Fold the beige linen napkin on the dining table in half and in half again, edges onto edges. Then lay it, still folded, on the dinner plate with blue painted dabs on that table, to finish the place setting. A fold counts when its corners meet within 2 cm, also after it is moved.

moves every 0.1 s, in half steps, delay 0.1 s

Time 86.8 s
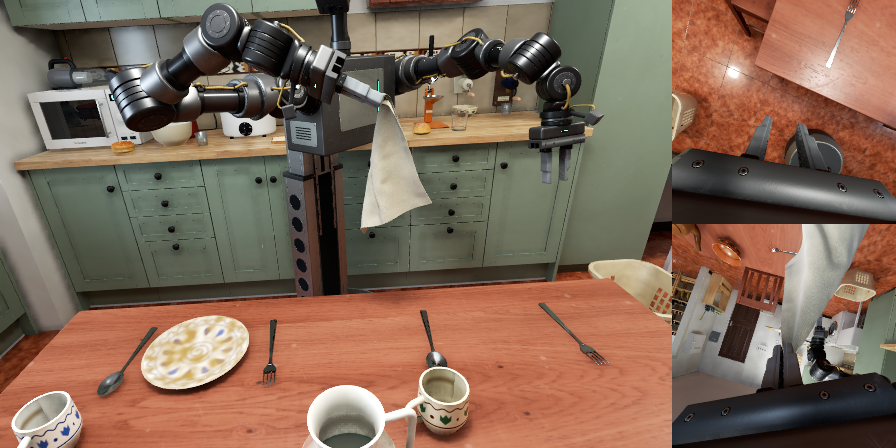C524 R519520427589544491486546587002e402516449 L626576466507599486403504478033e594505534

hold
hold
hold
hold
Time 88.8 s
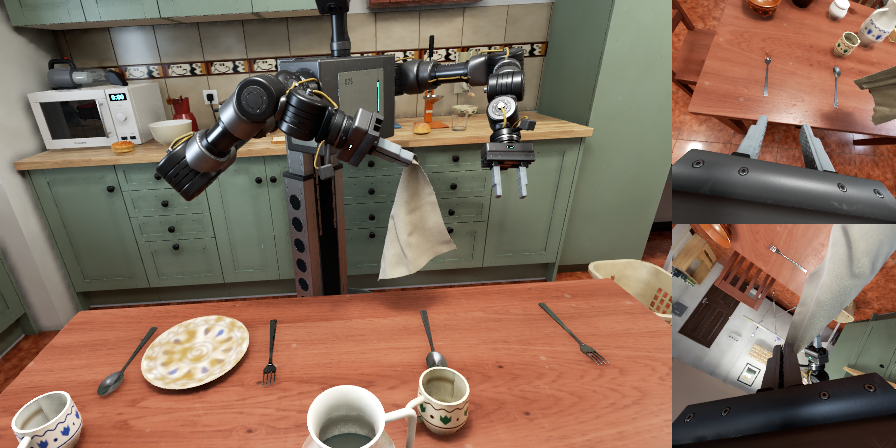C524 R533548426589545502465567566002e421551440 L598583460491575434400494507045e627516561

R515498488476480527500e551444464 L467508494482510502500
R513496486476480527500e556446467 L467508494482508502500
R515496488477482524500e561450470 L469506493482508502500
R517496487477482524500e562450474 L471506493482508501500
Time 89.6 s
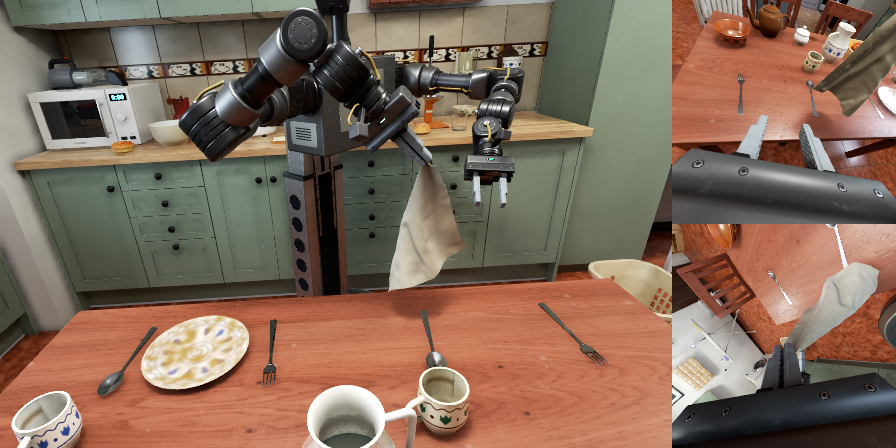C524 R540547420567574503428564528002e442528429 L585586457480556419402495521045e631530565

R515496486475482525500e541416498 L474504494480508501500
R515498486477482524500e542420502 L476506494482510502500
R515496486477482524500e545424505 L478504495482510502500
R515496488475482525500e550428508 L479504497482508502500
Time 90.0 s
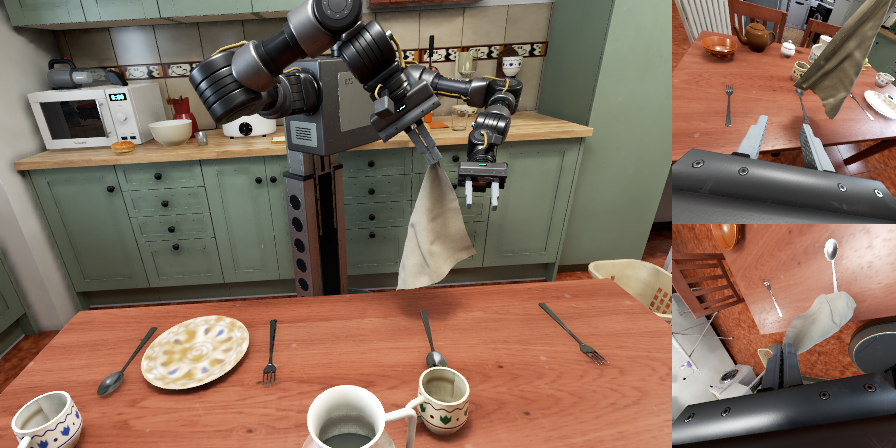C524 R543546417553585498416553508002e451511428 L580586456475545414404497527045e631538567

R517494487475482525500e554432511 L479506497482508501500
R514494488481484521500e547442513 L483502498484506500500
R506498492488492511500 L491502498
hold
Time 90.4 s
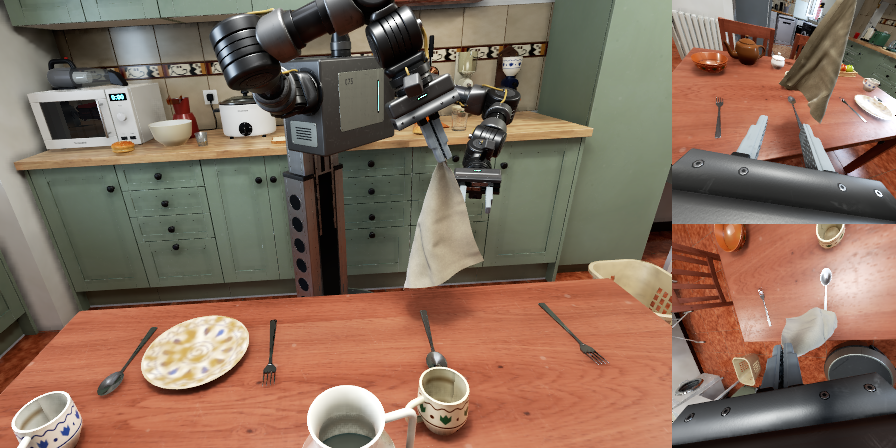C524 R546545415540591490408539490002e461498430 L576587455470535411405500532045e630545568

hold
hold
hold
hold
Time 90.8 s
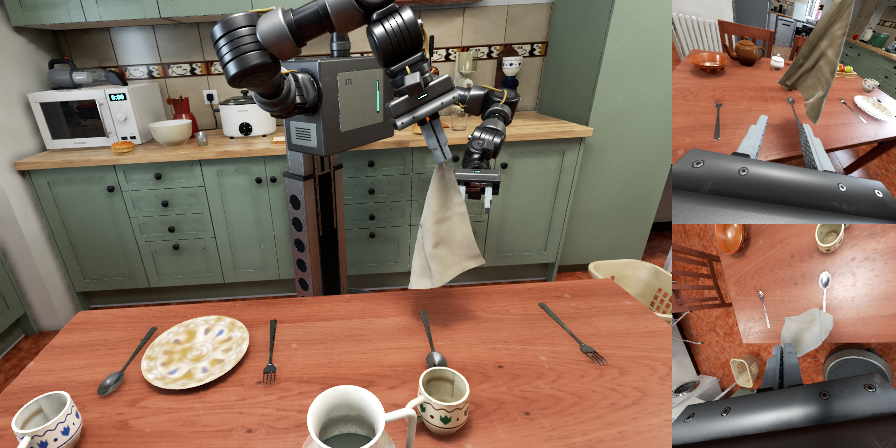C524 R546545414540591489408539490002e461497430 L576587455470534411405500532045e630546568

hold
L500500500500502500500
hold
hold
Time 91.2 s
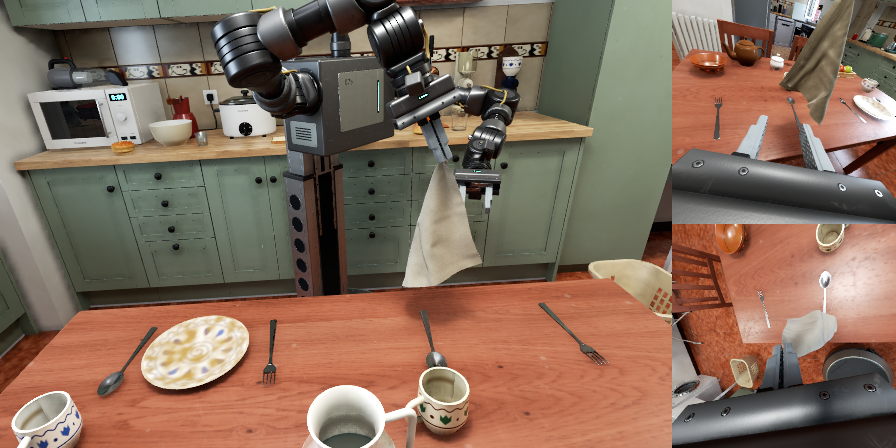C524 R546545414540591489408539490002e461497430 L576587455470534411405500532045e630546568

hold
hold
hold
hold
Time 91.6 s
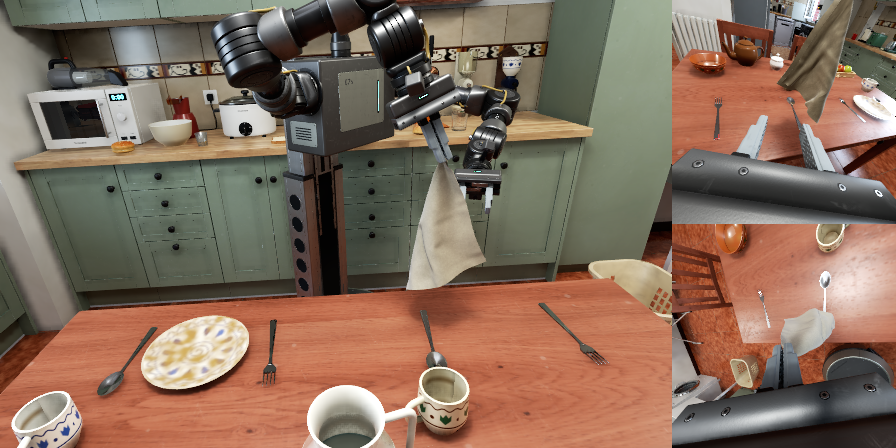C524 R546545414540591489408539490002e461497430 L576587455470534411405500532045e630546568

hold
hold
hold
hold
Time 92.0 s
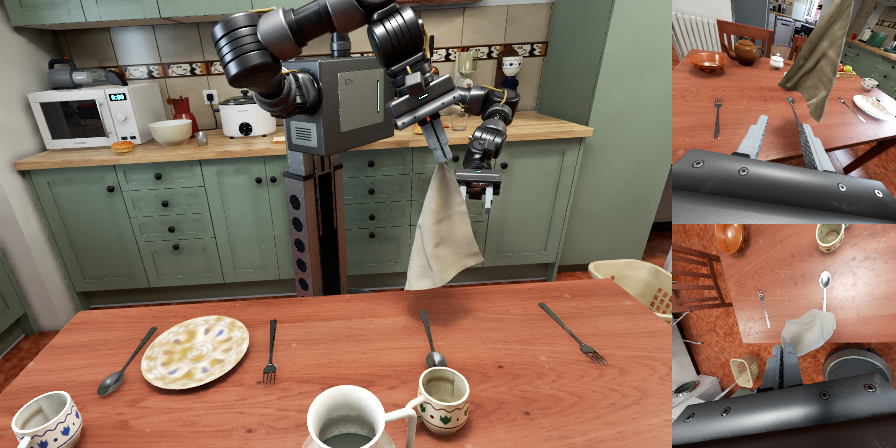C524 R546545414540591489408539490002e461497430 L576587455470534411405500532045e630546568

hold
hold
hold
hold
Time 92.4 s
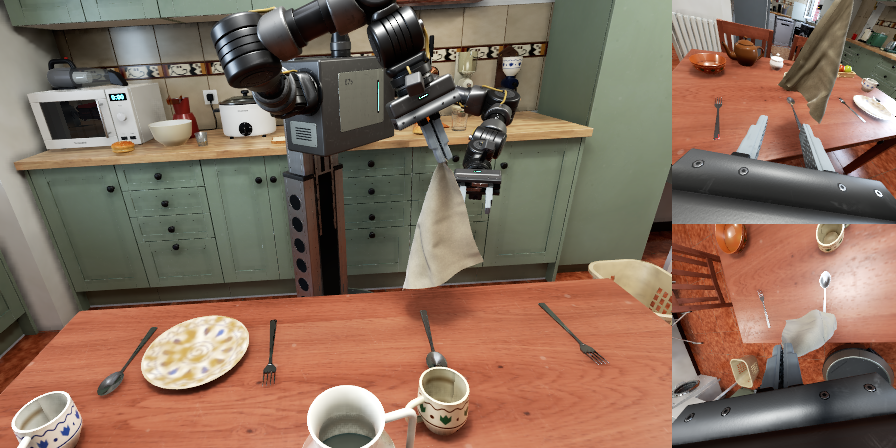C524 R546545414540591489408539490002e461497430 L576587455470534411405500532045e630546568

hold
hold
hold
hold
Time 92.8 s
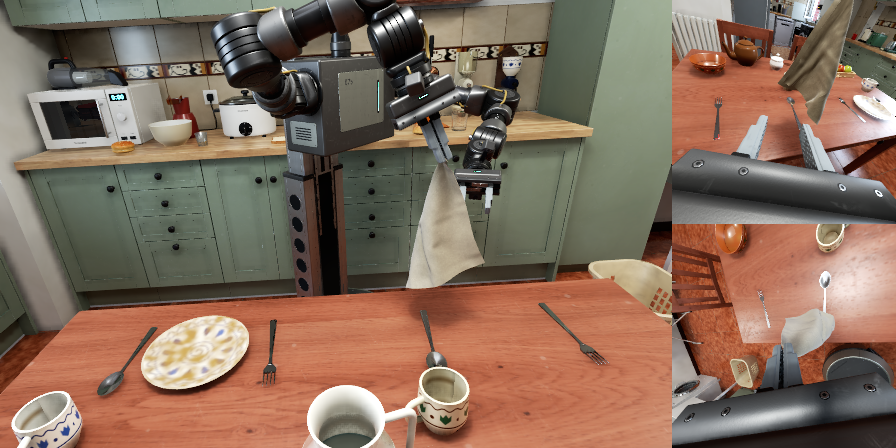C524 R546545414540591489408539490002e461497430 L576587455470534411405500532045e630546568

hold
R500498500500486500500e499490502 L493502498499500502485
R500498498500470500500e497482505 L488504493495500503500
R501498496500462500500e493482506 L485506489492500502500
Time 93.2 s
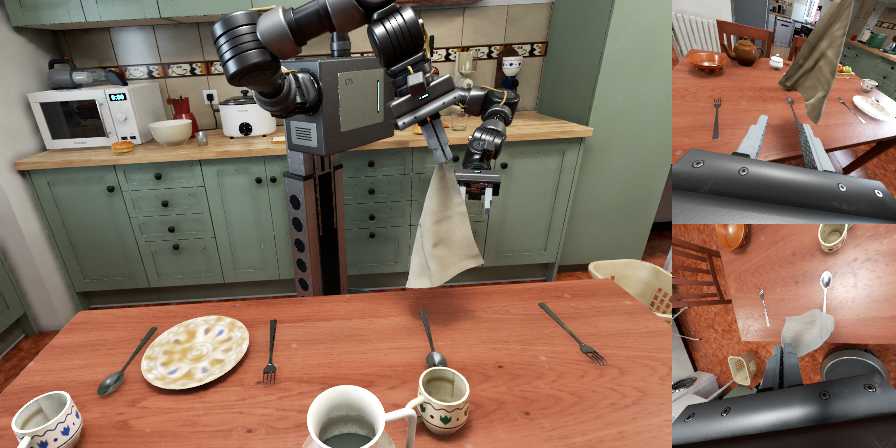C524 R546545414540591492409539484002e461496430 L576588454469533411405500533045e630546568

R501500496500462500500e500480506 L485506489494500501500
R501500498500464500500e504478507 L483506492494500501500
R500500498500464500500e508476508 L485506491494500501500
R500498498500464500500 L485506491494500501500
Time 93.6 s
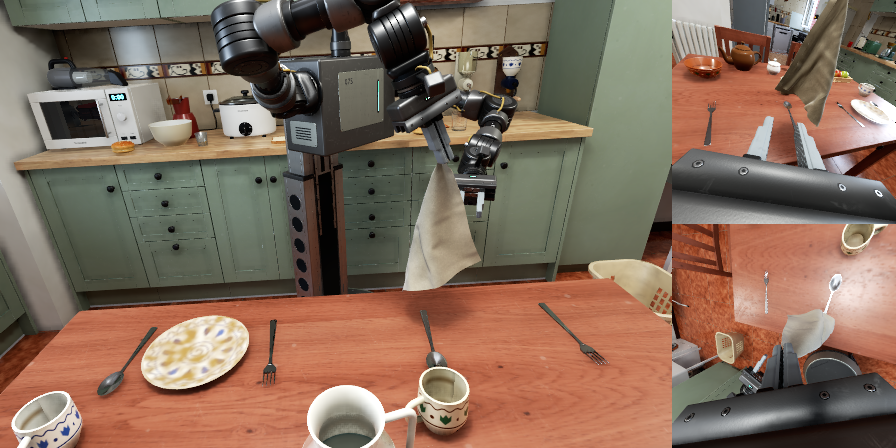C524 R546545413541591503416539461002e461492432 L572589452469529409405500533030e627550567

R501498498500462500500e517474510 L485506491493500504500
R501500496500462500500e522468513 L485504489493500504500
R501498496500464500500 L485506491494500501500
R501498496500464500500 L485506491494500501500
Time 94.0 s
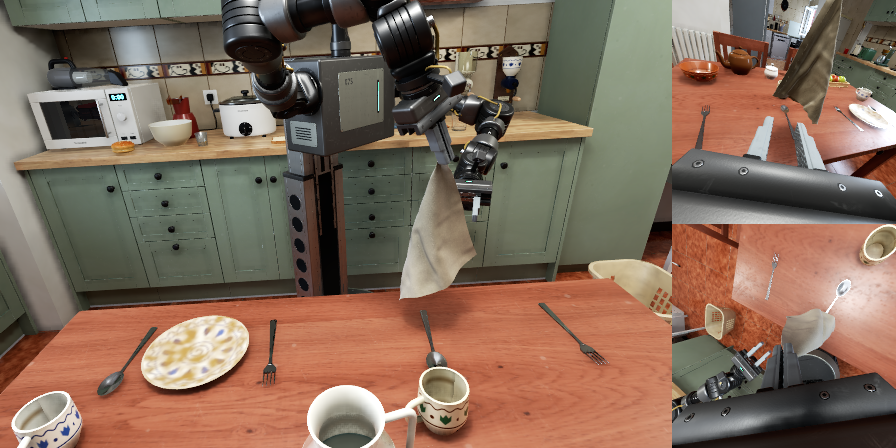C524 R546545413539591514430539440002e464487434 L569590450468524408405500533030e625555565

R499500496500464500500 L485506491494500501500
R499502496500462500500 L485506489494500501500
R500500498498462500500 L485506489492500502500
R501500498499464502500 L485506491492500502500
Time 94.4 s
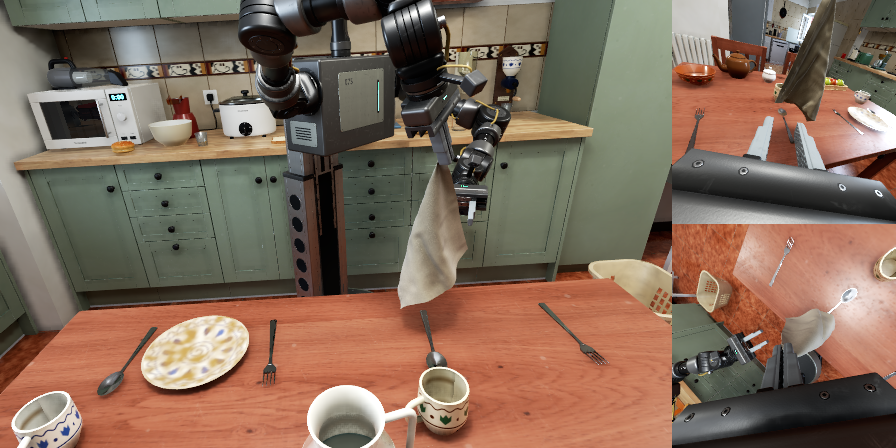C524 R546545412534591523448539424002e472484435 L566592448468520407405500533030e622558563

R501500498500464502500 L485506491495500503500
R501500498500462500500 L485504491495500503500
R501500498500462500500e560482526 L485504491494500501500
R499500496500464500500 L485506491494498501500
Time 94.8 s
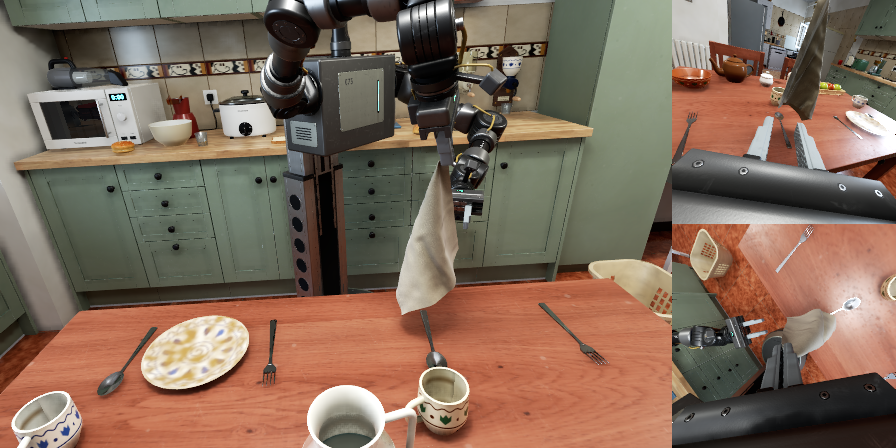C524 R547545411526591531470538413002e484481439 L563593446468515407406500533030e618562562

R499498496498472500500e578512522 L485506491494500501500
R500498500498484500500 L490502494
L497502497498500500500
L500500500
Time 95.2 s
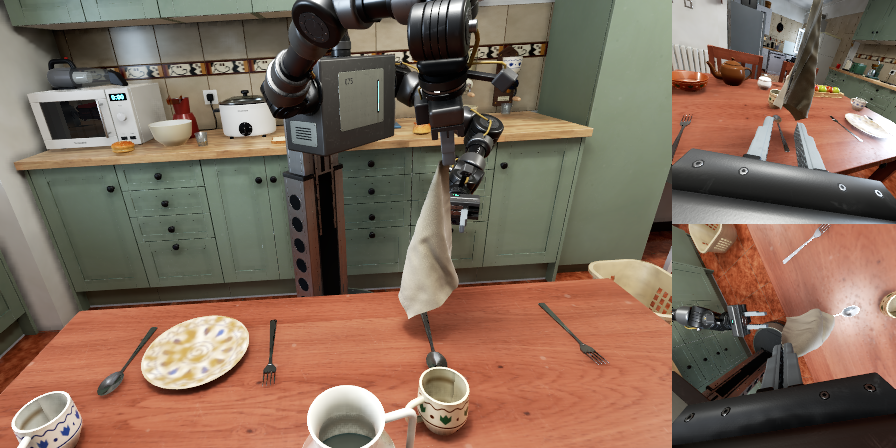C524 R547545411521592534485538409002e497481443 L561594445468512406406500533030e615565561

hold
hold
hold
hold
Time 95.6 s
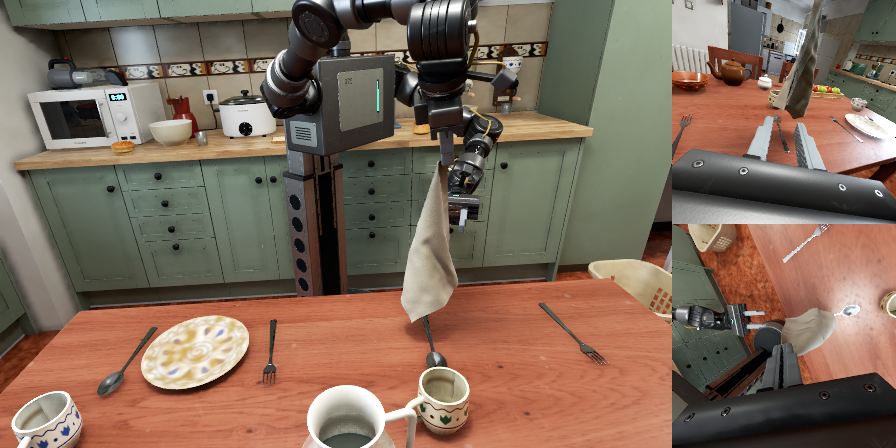C524 R546545411520592534484538409002e497481444 L561594445468512406405500532030e615566561

L502500500
hold
hold
hold
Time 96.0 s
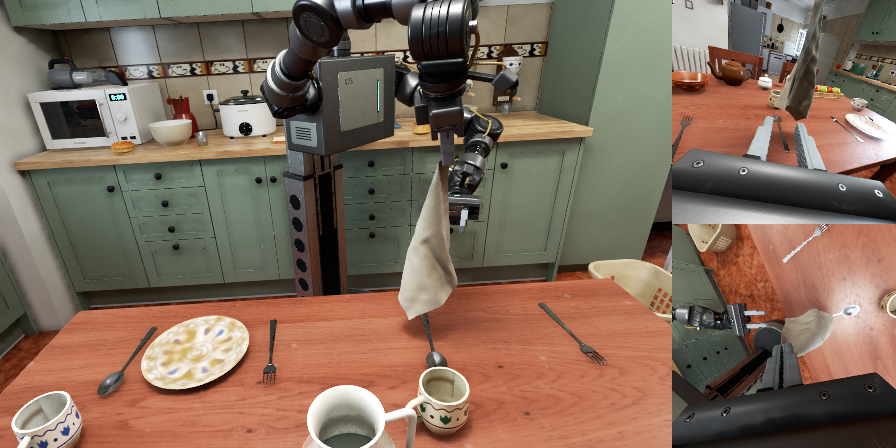C524 R546545411520592534484538409002e497481444 L561594445468512406405500532030e615565561

hold
L500500502
R500500500
hold
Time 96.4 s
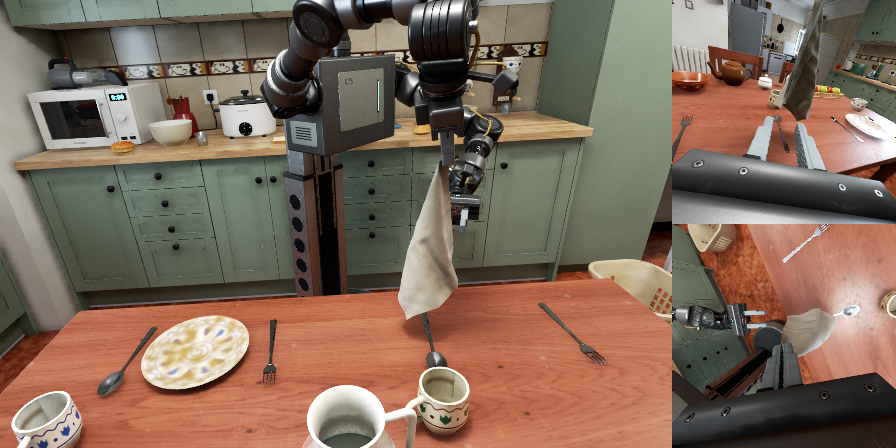C524 R547545411520592534484538409002e497481444 L561594445468512406405500532030e615565561

hold
hold
hold
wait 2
L495508472485500506494
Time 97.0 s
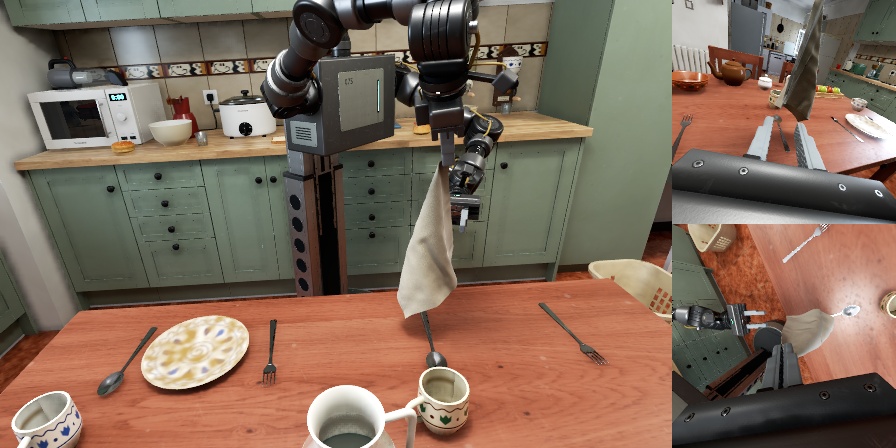C524 R547545411520592534484538409002e497481444 L561594445468512406405500532030e615565561

L488514445470500512500
L484518436464500513500
L485514440464500511500
L486508454473500507500
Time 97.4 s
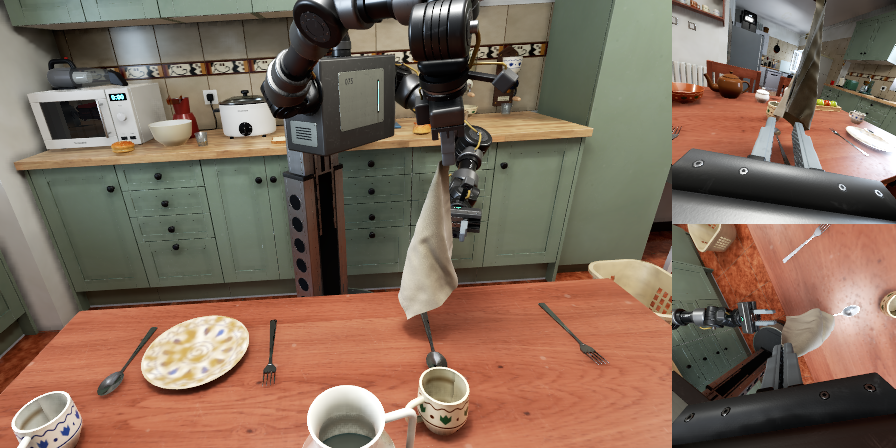C524 R547545411520592534484538409002e497481444 L560596436467495406406499533024e603575556

L487502466486498503500
Re504504501 L491494471
L492494475
L496496484
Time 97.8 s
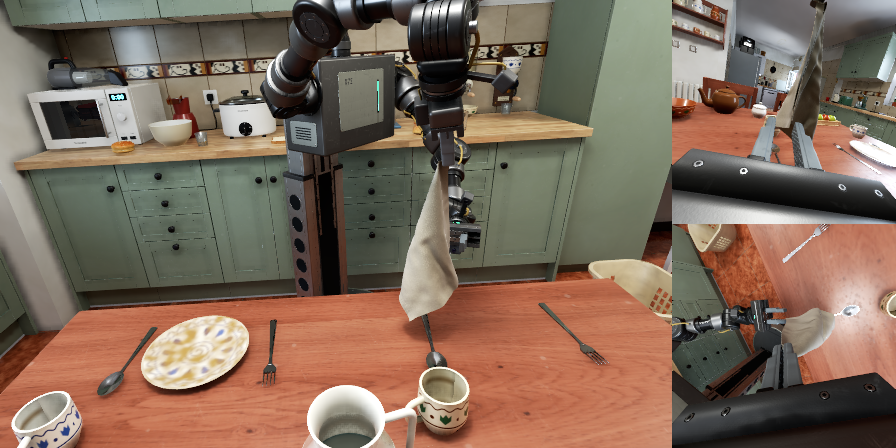C524 R546545411520592534484538409002e497481444 L557597429468482407405500533024e586580549

L499498494
hold
hold
hold
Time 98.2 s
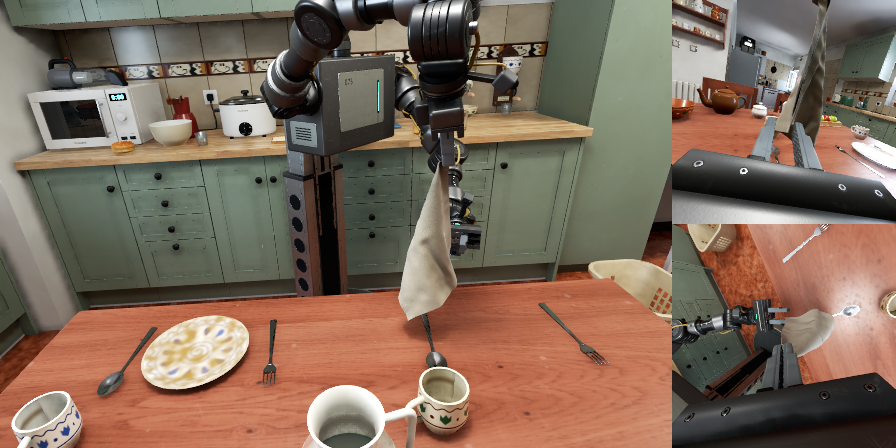C524 R546545411520592534484538409002e498482444 L557597426468483407405500532024e584579547

hold
hold
L498500500
hold
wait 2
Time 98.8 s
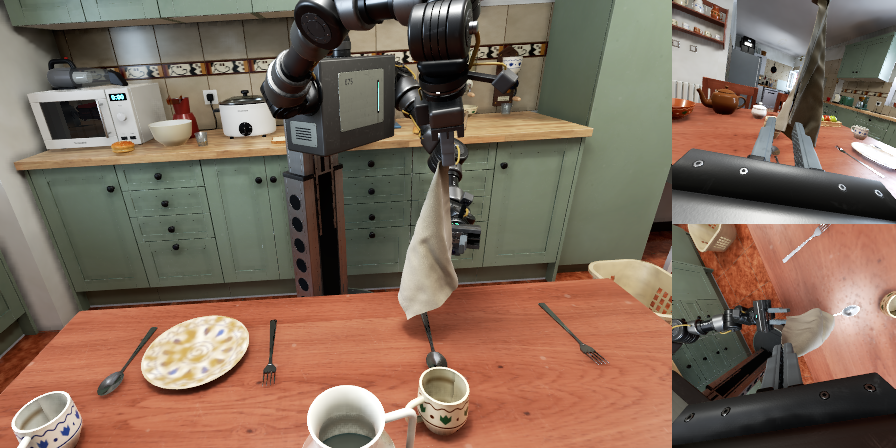C524 R546545411520592534484538409002e498482444 L556597426468483407405500532024e584579547

hold
L500500500498500500476
hold
hold
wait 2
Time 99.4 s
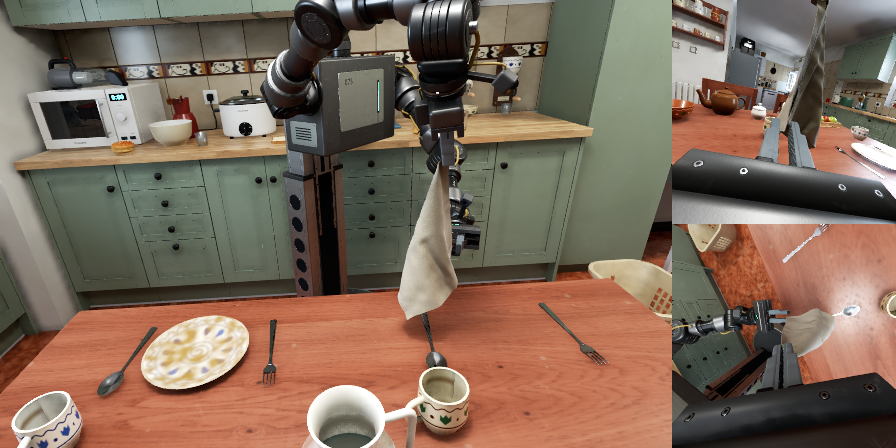C524 R546545411520592534484538409002e498482444 L556597426468482407405500532006e583580547

hold
hold
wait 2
R498508499494488500500 L504490507510502498500
R495518495485476500500e474490494 L506482515519502493500
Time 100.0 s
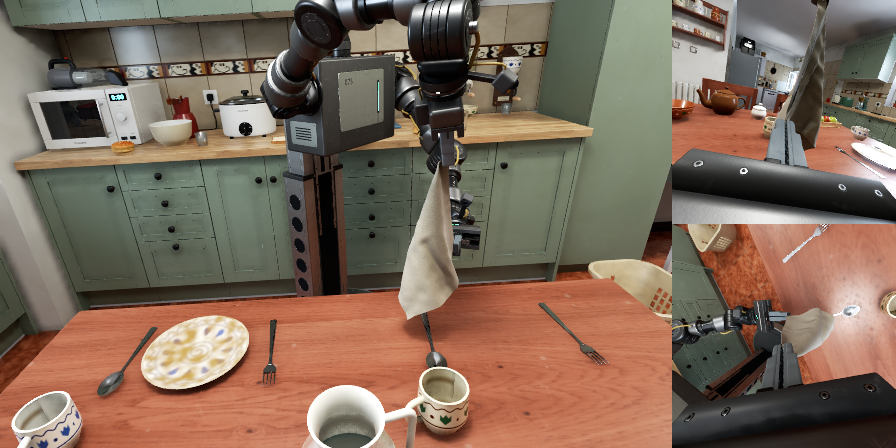C524 R546545411520592534485537408002e498482444 L556597426468482407405500532002e583580547

R495522495479472499500e467488492 L509476520525502492500
R493520496477472500500 L505478521525502492500
R490520494477470500500 L507476521524502490500
R492522494479470499500 L507476519522502490500e559436506
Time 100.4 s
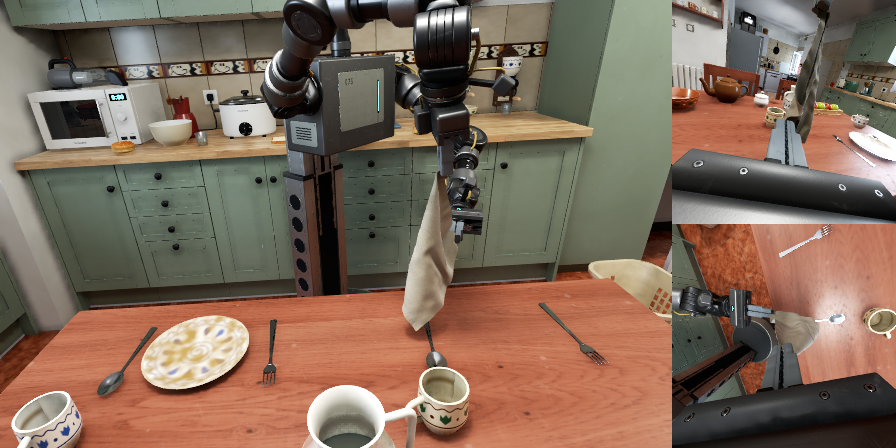C524 R545549410515595526501526403002e493480443 L558593429467497406406500533002e600571550

R494524493479470499500 L507478519522502490500
R492522494479472499500 L507478519525502492500
R492522494479472499500 L507476519525502492500
R493522496479470499500e477506489 L507476519523502492500
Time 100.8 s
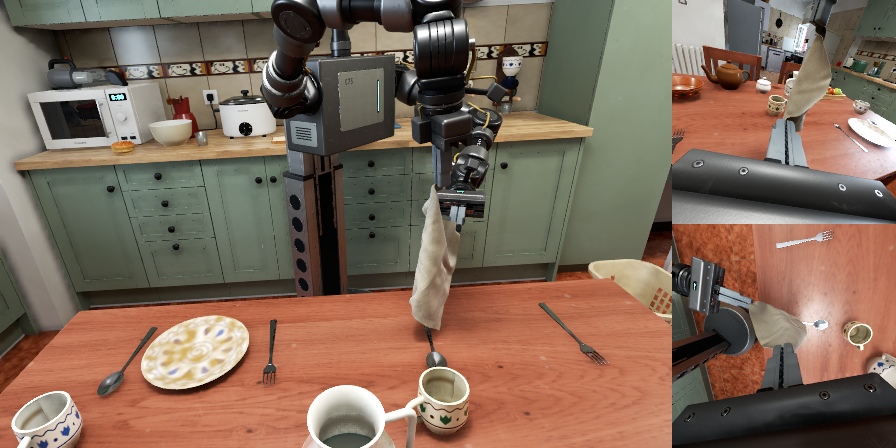C524 R544555408511599513525510404002e488479441 L560587434467517407406500534002e610559551

R493522496480470501500e479510489 L507478519522502490500
R492522494480472501500e477510489 L509478518524502490500
R492522494479472499500e474510488 L507476519525502492500
R492522494479472499500e474510488 L507478521525500492500
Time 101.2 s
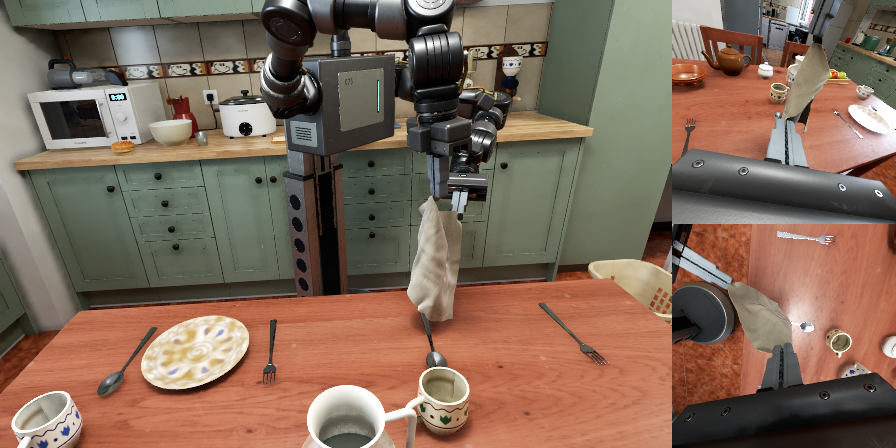C524 R542559407509600500544496410002e483480439 L561583437467534412406501535002e616546551

R492522494479470499500e474512488 L507476519524500490500
R492522494480470501500e474516488 L507476519522502490500
R492524494480472501500e474516488 L507478519523502492500
R493524496479472499500e474518486 L509478518525502492500
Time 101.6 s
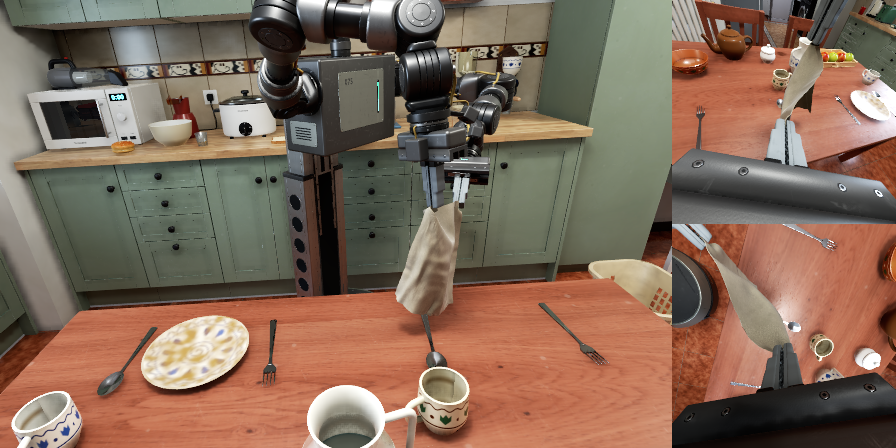C524 R541564405511599487562483423002e477483437 L562578442469550419407501536002e618532550

R493522496479470499500e472522487 L507476519525502492500
R492522494479470499500e472520488 L507476521524500490500
R492522494480472501500e475518490 L507478521524500490500
R493522496482474501500e475518490 L509478518523500492500
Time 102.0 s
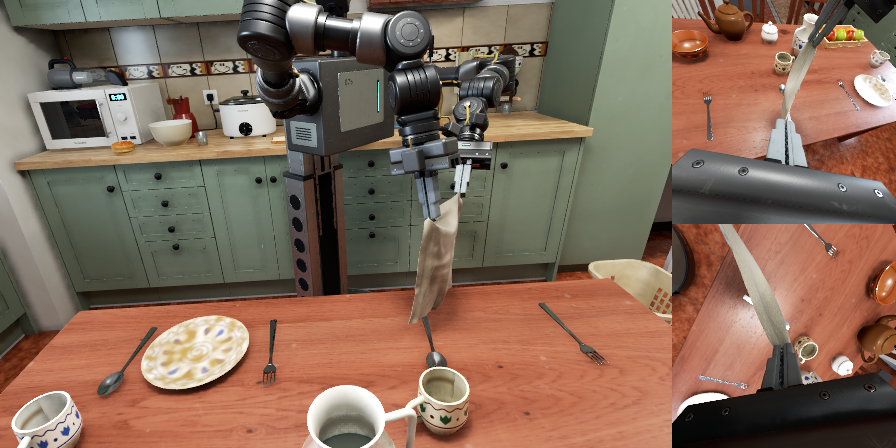C524 R539569404515596475576473441002e472487434 L564573445472565429407500537002e616520547

R495514497487482499500e482514492 L505488511516502496500
Re491508496
L500500502
hold
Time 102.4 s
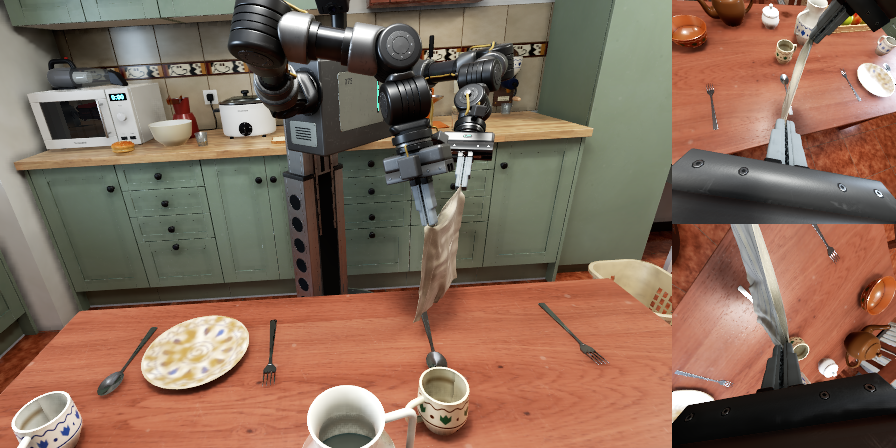C524 R538571404518594470582469452002e468489433 L565571447474572435407500537002e613512546

hold
hold
hold
hold
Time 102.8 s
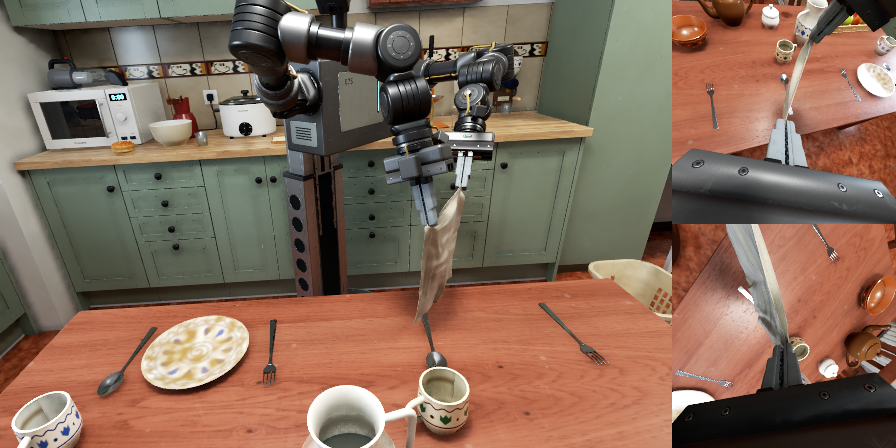C524 R538571404518594470582469451002e468489433 L565571447473571435407500537002e613512546

R500500500
hold
hold
hold
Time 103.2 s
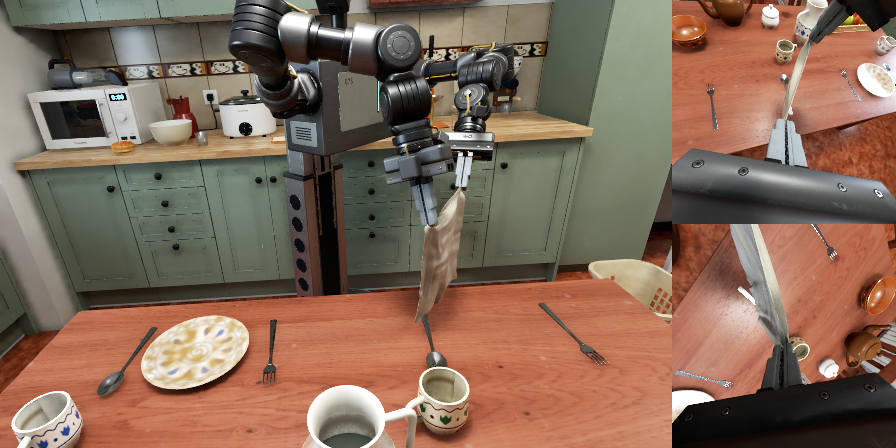C524 R538571404518594470582469451002e468489433 L565571447473571435407500537002e613512546

hold
hold
hold
R522522490 L521520495498498500500
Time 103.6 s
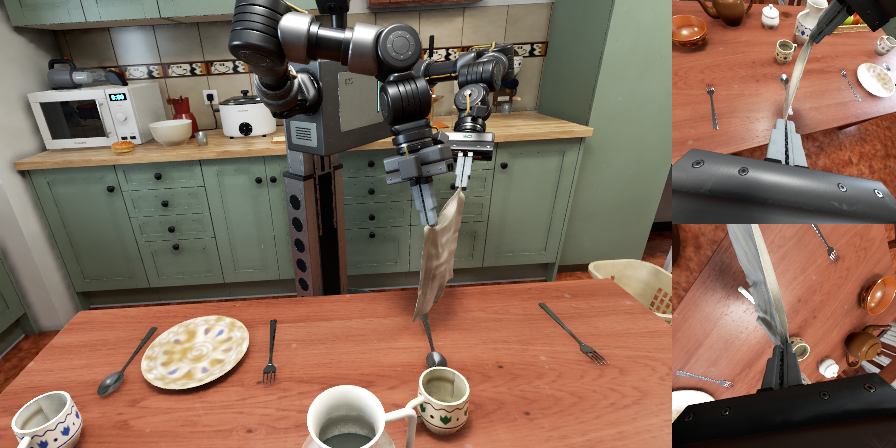C524 R538571404518594470582469451002e468489433 L565571447473571435407500537002e613512546

R543544483498500499500 L544544485496496501500
R558558475497498497500 L560560476496496501500
R560558468497498497500 L563560472496496501500
R557560465495496495500 L560558468494496501500
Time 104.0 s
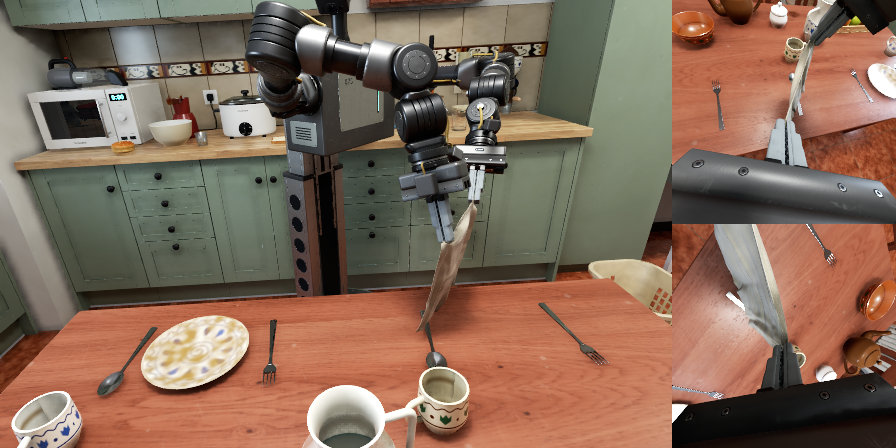C524 R547580400520593470582467452002e475494432 L573580444474570433407500536002e615518546

R555558463492496494500 L558558467494496501500
R557556463492496494500 L559558464492494502500
R560554462492498494500 L561556464492492502500
R562554461490498492500 L565556465490492502500
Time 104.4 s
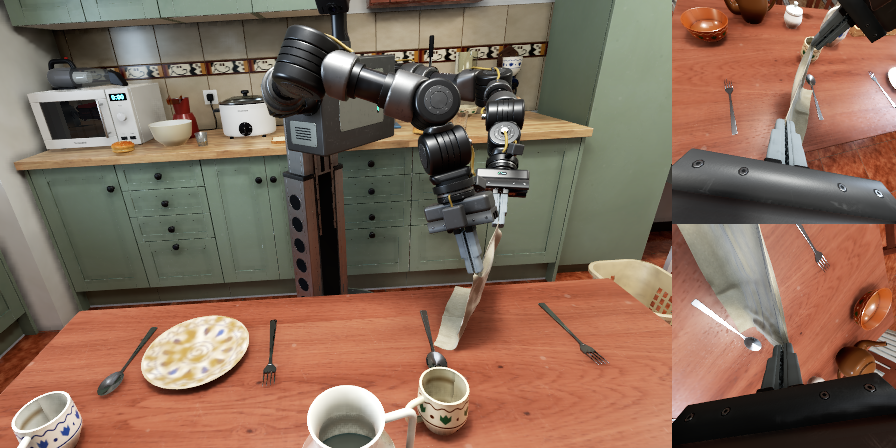C524 R557590393523592467581463455002e487503432 L584590438475567430406500533002e614528546

R562554459487496491500 L565554463488490503500
R560550460489496490500 L563550463486490503500
R558542460490498492500 L561542464488490503500
R557534463492500494500 L559536464492492502500
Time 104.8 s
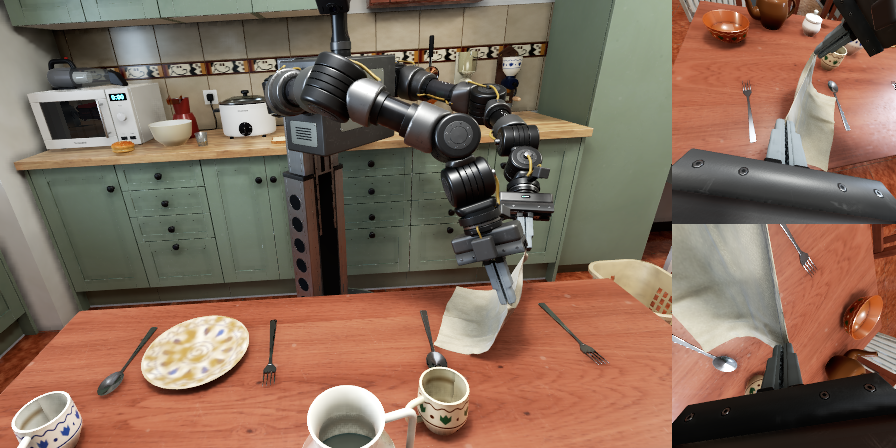C524 R571603384529588462580456460002e498514434 L598602429478561423404499527002e609540543

R554528468494500493500 L556530467494494501500
R536516479 L536516480496496499500
R514506490 L515504492
R501498498498500499500 L504498499
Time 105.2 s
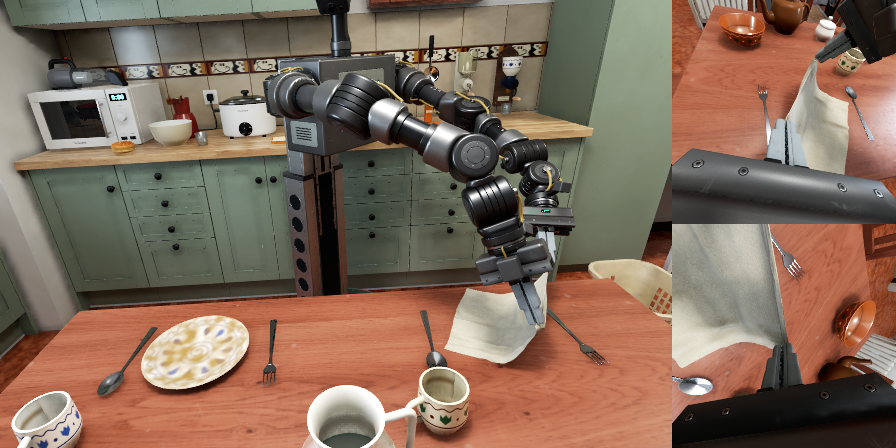C524 R580608379532586459579452461002e509524438 L607608424481558421403500523002e596547536

hold
hold
hold
hold
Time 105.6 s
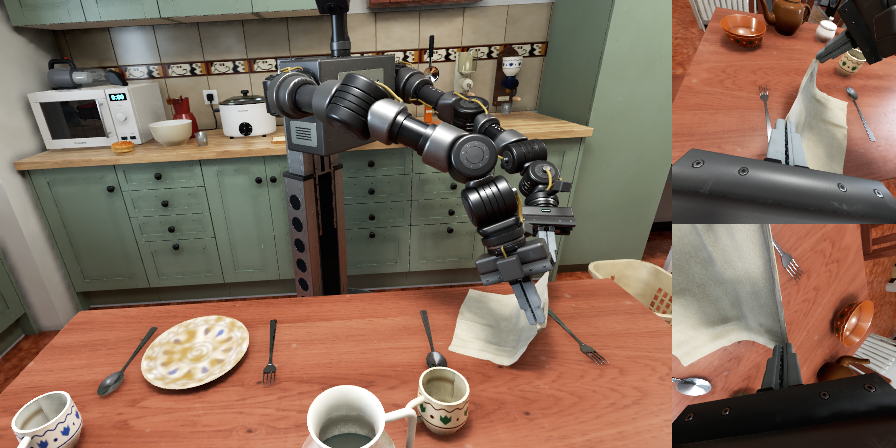C524 R580608379533585459578451462002e509524438 L607607424481558421403500523002e595547536

hold
hold
R474508511504498507500 L471506516504504499500
R450518523510494514500 L439512530508510498500
R439524530513494517500 L425514540508514498500
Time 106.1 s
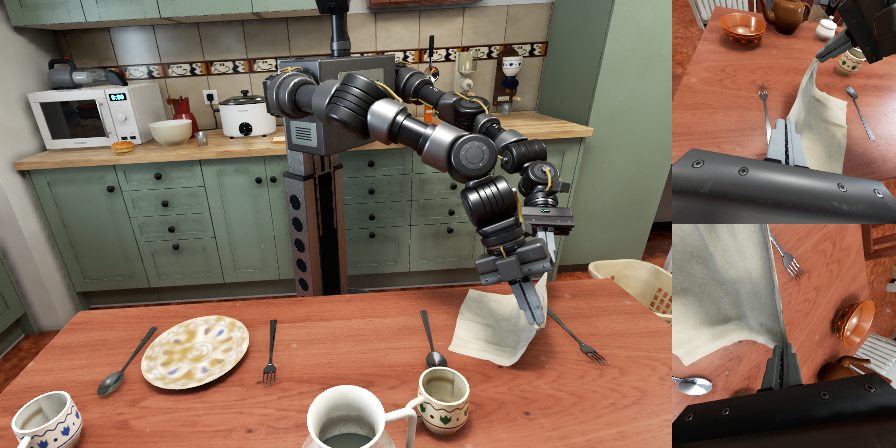C524 R579608380531586460579453462002e508523438 L605608425480559421403500524002e598547537

R438528532513494517500 L426518542510514498500e536486520
R440536532513492517500 L432530540512518497500
R444542531515488519500 L437540537511520495500
R450546529515490517500 L444548533511520495500
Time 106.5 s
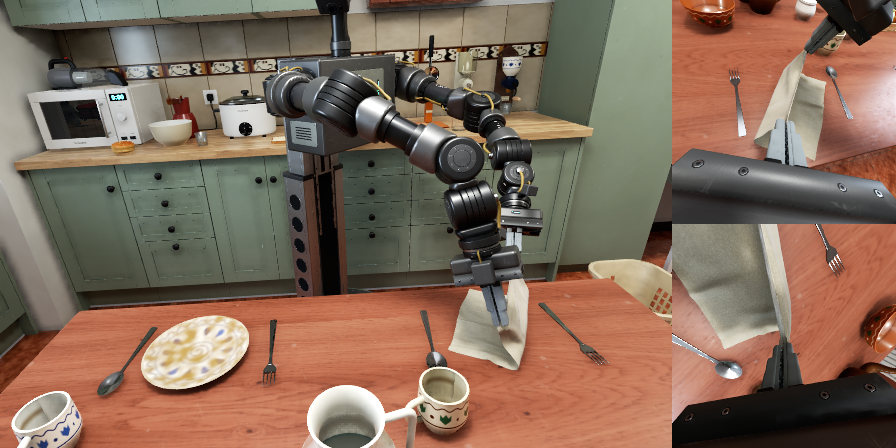C524 R567614386523592468586466462002e502522435 L590612433474564428406500534002e606545542

R454548528512492514500 L452550529511518495500
R461546524509492512500 L461548524509516496500
R468544520509494510500 L466544519509514496500
R479538514508496508500 L477540514507510496500
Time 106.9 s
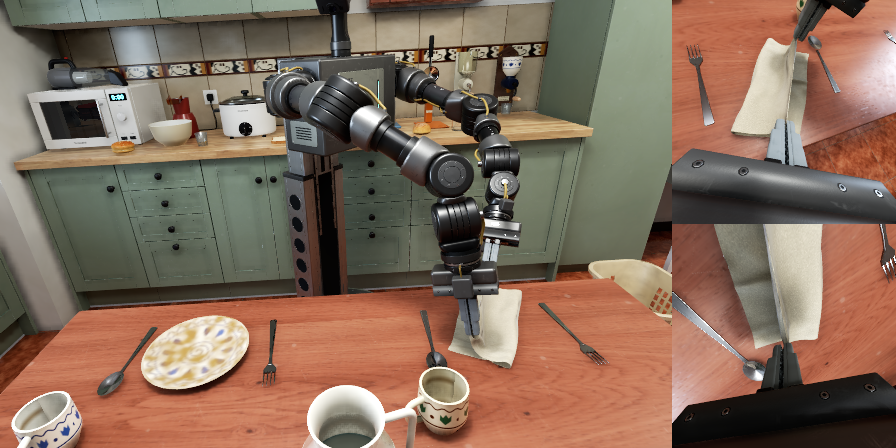C524 R557623391515596478591478466002e500525434 L580622438468570436411500546002e603547541

R486534510508496506500 L486534510506508499500
R495520505 L493522506
hold
L500498500
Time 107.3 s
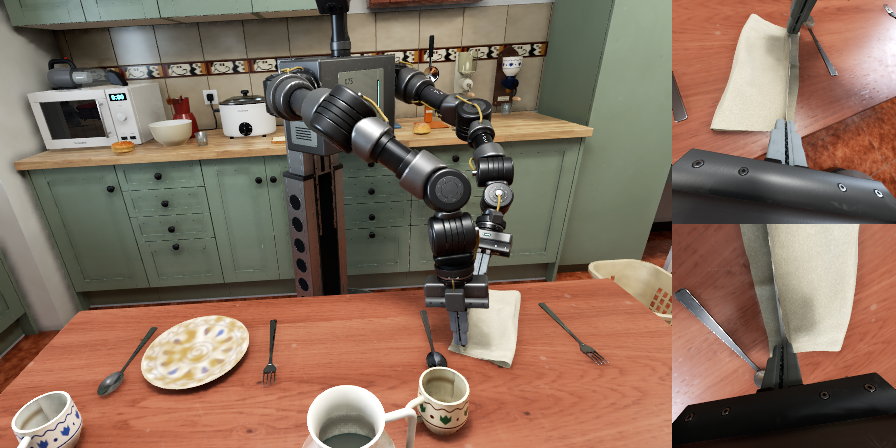C524 R554630394511598483593484467002e502529435 L577629441465573441414500551002e599550539

hold
R500500500
hold
R498500500 L498500500
R493504504 L493502504
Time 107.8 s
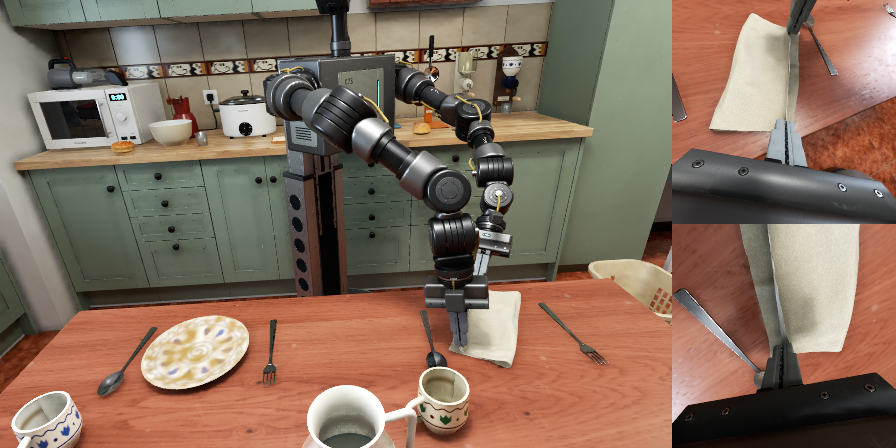C524 R554630394511598483593484467002e502529435 L577629440465573441414500551002e599550539

R487506507 L488506509501500498500
R490510509500500502500 L490508509
R493510506503500503500 L493508506
L497506503502500500500
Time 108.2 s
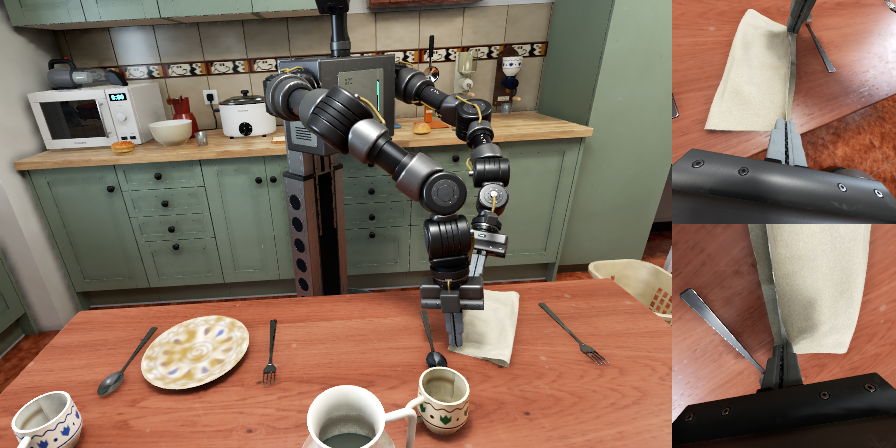C524 R552632395511598483593484467002e500529434 L575630442466574442414500551002e599550539

hold
hold
hold
R500502500
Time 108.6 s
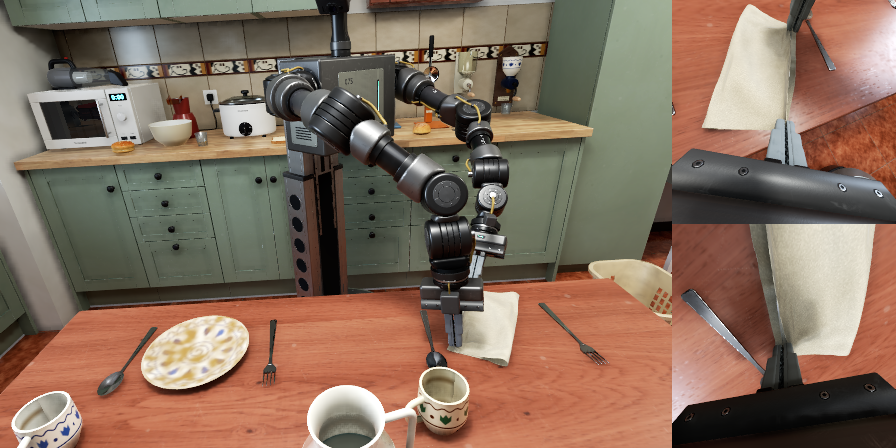C524 R552632395510598484593485467002e501530435 L574631442466574442414500551002e599551539

hold
R498502500
R496500501500500500512 L496498501500500500512
R495500503 L495498503
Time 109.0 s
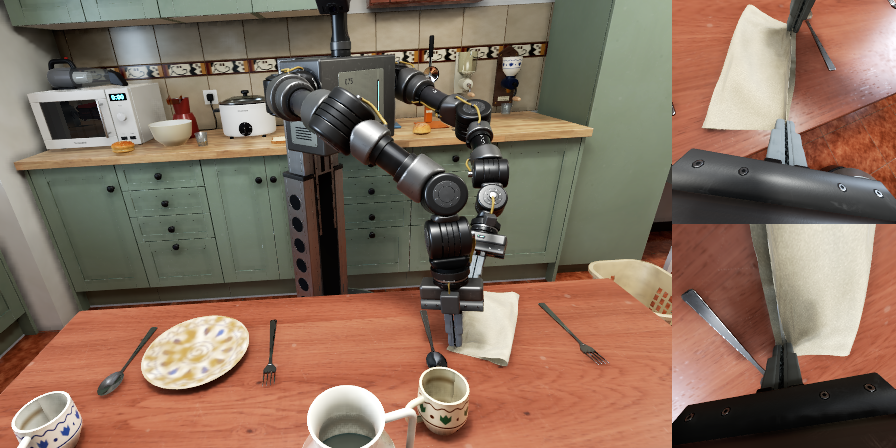C524 R552632395510598484593485467002e501530435 L574631442466574442414500551002e599551539

R493498504500500500524 L495496503500500500524
R491496506 L493496506
R489496507 L490496509
R486498510 L484498510
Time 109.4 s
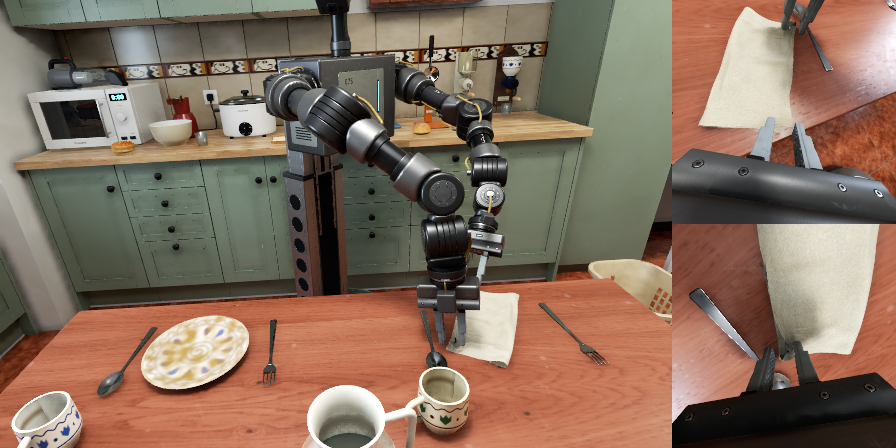C524 R550632396510598484593485467026e499529434 L573630443466574442414500550026e600550539

R486494510 L484494510
R489476507 L487476507
R495454503 L497456503
R509434496 L511436495
